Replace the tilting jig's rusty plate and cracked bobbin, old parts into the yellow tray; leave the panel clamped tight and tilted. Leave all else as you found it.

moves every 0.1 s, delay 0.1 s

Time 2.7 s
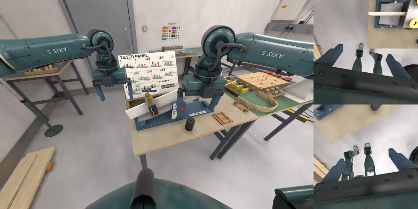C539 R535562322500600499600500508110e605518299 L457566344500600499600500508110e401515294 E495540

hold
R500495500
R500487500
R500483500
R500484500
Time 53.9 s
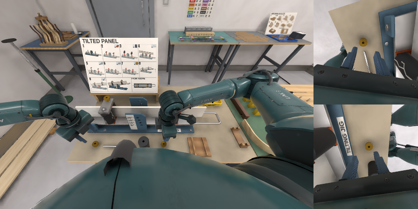C548 R510607307500600500491500400043e584551323 L423609306500600500555500584043e373526257 E485549

R504470512499552500500e506489500 L505461514500525500500
R504471512499552500500 L506462514500525500500
R504472513500552500500 L506466513499523501500
R505472515500552500500 L505470514500521501500
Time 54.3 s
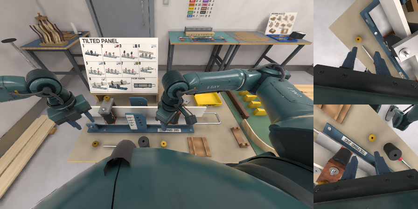C548 R512594313500600500423500436043e587546323 L425592313500600500582500558043e375520259 E485549

R507477519499551500500 L506480515500518500500
R508482523499552500500 L507488517500516500500
R509490527500552500500 L509494524500518500500
R510496530500551500500e508494496 L511498530500520500500e517497525
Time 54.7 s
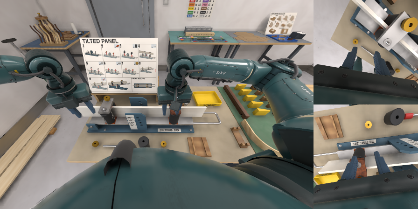C548 R516586323500600500400500510043e590543322 L429586321500600500594500533043e379517265 E485549

R510498531500551500500 L513501535500523501500
R510499531500551500500 L515501537500525501500
R511499531500552500500 L515500536500524500500
R510499530500550500500 L513500534500522500500
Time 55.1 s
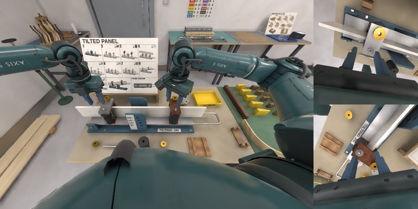C548 R520585336500600500437500578043e593542320 L435586336500600499600500498043e389518278 E485549

R508500525500543500500 L510500527501517500500
R506500519500533500500 L507500519501512500500
R504499511500519500500 L503500510501507500500
hold
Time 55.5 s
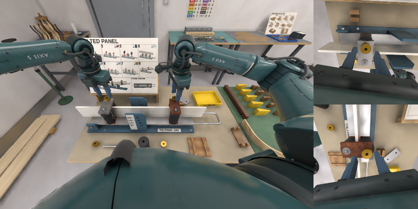C548 R523585345500600499482501598043e593542320 L438586345500600500598500478043e395520284 E485549

hold
hold
R499508500501495500500 L500507500500502500500
R499516500501492500500 L500515500500505500500
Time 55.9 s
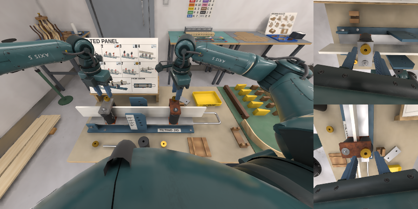C548 R523586345500600500479500598043e593542320 L438587345500600500597500477043e395521284 E485549

R499518499500494500500 L500518500500504500500
R500515499 L500515500500502500500
R500508500500499500500 L500508499
R500503500
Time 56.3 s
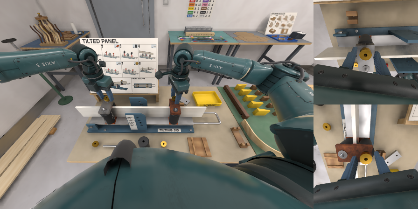C548 R523593345500600500474500597043e593545319 L438593345500600500596500473043e395524284 E485549

hold
R500500500500500500475 L500500500500500500475
hold
R500500500
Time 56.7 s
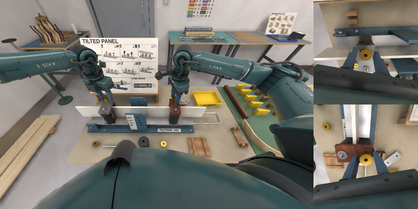C548 R523593345500600500474500597030e593545319 L438593345500600500596500473031e395524284 E485549

hold
hold
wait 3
R500500500500475500500e501496500 L500500500500475500500e502495501
R500500500500450500500 L500500500500450500500
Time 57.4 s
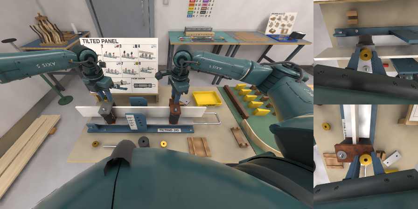C548 R523593345500600500470500595028e593544319 L438593345500600500597500477028e395523284 E485549

R500500500500441500500 L501500500500441499500
R500500500500440500500 L501500500500440499500
R500500500501440499500 L501500500500440499500e502494500
R500500500501440499500 L501500500500440499500
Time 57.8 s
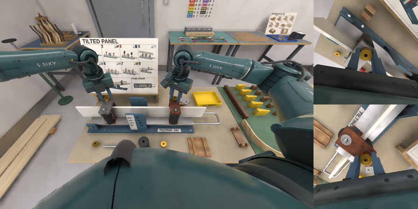C548 R523593345500600500407500538028e593544320 L438593345500600500580500560028e396521285 E485549

R500500500501440500500 L501500500501440499500
R500500500500441500500e501495500 L501500500501441499500e502493500
R500500500501441499500 L501500500501441499500
R500500500501440500500 L501500500501440499500
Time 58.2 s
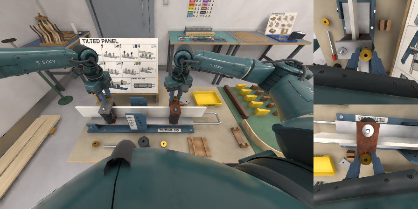C548 R523593345500600500413500451028e594542320 L438593345499600499502501600028e398518285 E485549

R500500500501441499500 L501500500501441499500
R500500500501441499500 L501500500501441499500e502492499
R500500500501440499500 L501500500501441499500
R500500500501440500500 L501500500501440500500
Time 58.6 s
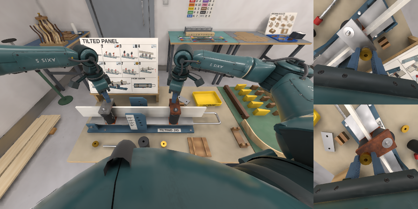C548 R523592345500600500484499401028e594542320 L438593345500600499423500564028e399515285 E485549

R500500500501441500500 L501500500501441500500
R500500500501441500500 L501500500501441500500e505490500
R500500500501441500500 L501500500500441500500
R500500500501441500500e501495500 L501500500500441499500
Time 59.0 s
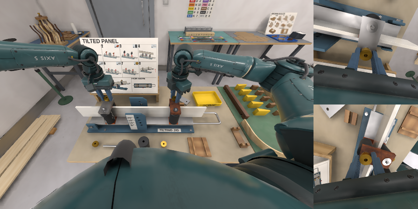C548 R523592345500600499567499426028e594541320 L438593345500600500402500480028e401512285 E485549

R500500500501441500500 L501500500501441499500
R500500500501440500500 L501500500500440500500e503495500
R500500500501440500500 L501500500500440499500
R500500500501440500500 L501500500501441499500e499500499
